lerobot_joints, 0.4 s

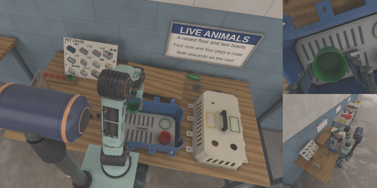R joints -6 12 -11 124 4 49 -7, 385 -18 207, -8 2 -100, -1 -100 -2, 74. Torso joints 313. Base. Camera -222 -119 1192, 58 6 -81, 17 -98 5
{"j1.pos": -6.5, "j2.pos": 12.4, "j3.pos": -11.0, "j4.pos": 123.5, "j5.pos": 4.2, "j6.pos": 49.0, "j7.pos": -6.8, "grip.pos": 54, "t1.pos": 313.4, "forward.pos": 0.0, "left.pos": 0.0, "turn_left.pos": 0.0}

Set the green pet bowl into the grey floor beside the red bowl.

{"j1.pos": 3.1, "j2.pos": 18.8, "j3.pos": -16.6, "j4.pos": 121.7, "j5.pos": 9.1, "j6.pos": 46.1, "j7.pos": -7.8, "grip.pos": 52, "t1.pos": 313.4, "forward.pos": 0.0, "left.pos": 0.0, "turn_left.pos": 0.0}
